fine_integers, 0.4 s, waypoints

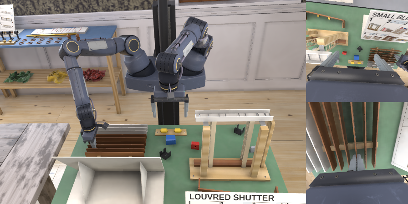R 496 -361 38, 0 0 -100, 100 0 0, 2. L 635 42 358, 0 0 -100, 0 -100 0, 110. Base. Camera 1456 75 1019, -80 -9 -59, -7 100 -7
49644,-36094,3810,22197,22223,-1,183,63497,4209,35800,-31398,1,34,11000,0,0,0

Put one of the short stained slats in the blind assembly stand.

50507,-34031,8810,22216,22222,14,0,63550,4178,35830,-31409,1,16,11000,38,-69,0
